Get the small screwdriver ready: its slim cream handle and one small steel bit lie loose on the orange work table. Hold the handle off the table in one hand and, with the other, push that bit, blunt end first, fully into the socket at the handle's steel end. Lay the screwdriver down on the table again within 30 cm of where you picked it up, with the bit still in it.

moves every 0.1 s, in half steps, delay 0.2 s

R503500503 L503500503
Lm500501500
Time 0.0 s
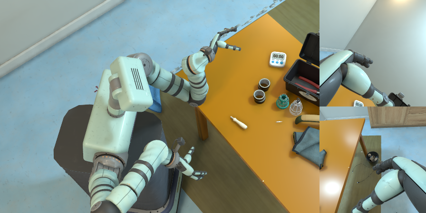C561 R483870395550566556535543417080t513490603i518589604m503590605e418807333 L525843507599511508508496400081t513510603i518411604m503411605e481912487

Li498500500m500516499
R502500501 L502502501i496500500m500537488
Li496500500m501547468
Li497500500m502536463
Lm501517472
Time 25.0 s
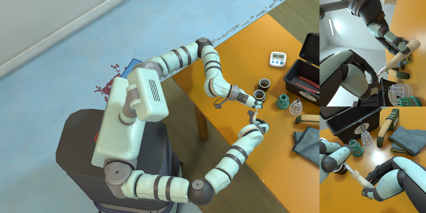C561 R540905448468563571589546499011t511524605i520547606m505549606e485856363 L546894461569571517439542567000t515467591i516458592m505462552e492897538

Rt503515495i499493497
hold
R501500503499500502500 L499502502498502499500
R503500505503492509500 L499502504494508492500
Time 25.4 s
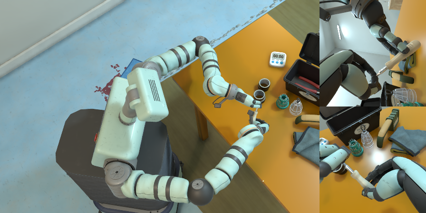C561 R540905448468563571589546499011t512524605i520547605m505549606e485856363 L546894461572568513444547568000t515467591i516458592m505462552e489898542

R503500505509484518500 L499502504491516482500
R503500503508488515500 L499502502494512487500
L499502502497504495500
hold
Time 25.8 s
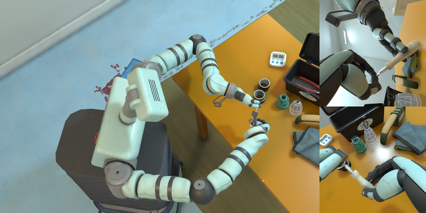C561 R540905448458558570585553507011t511524604i520547605m505549606e486860364 L546894461578563504453554570000t515467591i516458592m505462552e485899545

hold
R501500504503490509500 L501500503495510490500
R503502505509484518500 L501502503489518482500
R503502505506488513500 L501502504492512487500
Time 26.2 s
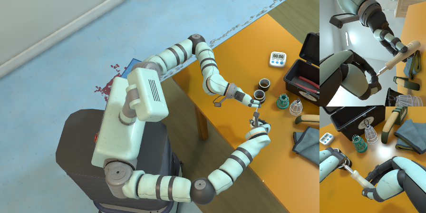C561 R540905448453555569582556511011t512524604i520547605m505549606e486863366 L546894461581559500458557570000t515467591i516458592m505462552e483900548

hold
hold
hold
R503500503504490512500 L499502502495510490500
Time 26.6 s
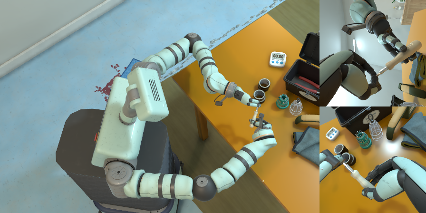C561 R540905448447550568578560517011t512524604i520547605m505549606e487865369 L546894461584554494465562570000t515467591i516458592m505462552e480901550

R504502506508482520500 L499502504491518482500
R504502508506488515500 L500504506494512487500
R501498504503496505500
hold
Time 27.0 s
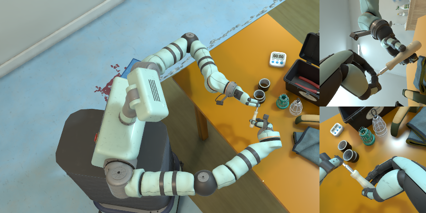C561 R540906449437542565570567525011t512524604i520547605m505549606e488869376 L546894461587547485476567570000t515467591i516458592m505462552e476904552

hold
R503500503501498504500 L500500500497504497500
R503500505502494507500t503515496m500492496 L499502502496506494500
L501502504497504495500
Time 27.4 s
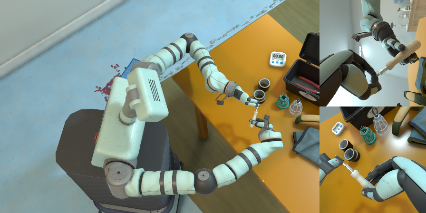C561 R540905448435540565569568526011t512524604i520547605m505549606e488869377 L546894461587546483478568570000t515467591i516458592m505462552e475904552

hold
L500500500
hold
hold
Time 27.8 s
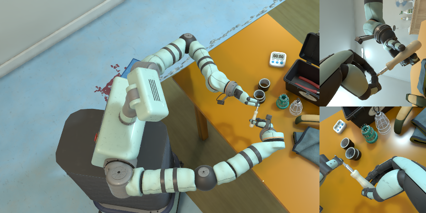C561 R540905449434539564567569528011t512524605i520547605m505548606e488870379 L546894461588544481480569569000t515467591i516458591m505462552e474905553

L503498505504506501500
L504494508509512505500
L504492508516520509500
L503494505521526513500
L503496505523528514500
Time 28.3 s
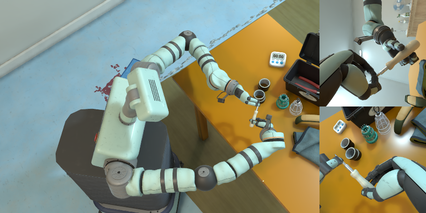C561 R540905449434539564567569528011t513524605i520547605m505548605e488870379 L546893461585547477483565574000t515467591i516458591m505462552e475895556

L504496508521526513500
L502494507511514510500
hold
hold
